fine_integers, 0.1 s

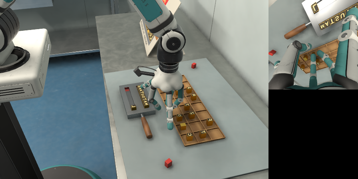R 540 -85 74, -5 -1 -100, 98 19 -5, 25, tips 0 -21 146, 110 -36 132, 12 16 146, -12 16 147, -111 -36 131. Base. Camera 345 -717 656, 11 78 -61, 98 -17 -4
54028,-8533,7418,-19821,-23942,541,2471,0,-2073,14629,11027,-3575,13160,1184,1650,14646,-1170,1625,14693,-11123,-3623,13070,0,0,0

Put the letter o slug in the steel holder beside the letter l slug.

57813,-10461,6915,-19459,-24356,542,2533,0,-2076,14625,11381,-3664,12802,1198,1667,14651,-1123,1669,14701,-11341,-3635,12853,-11,7,2
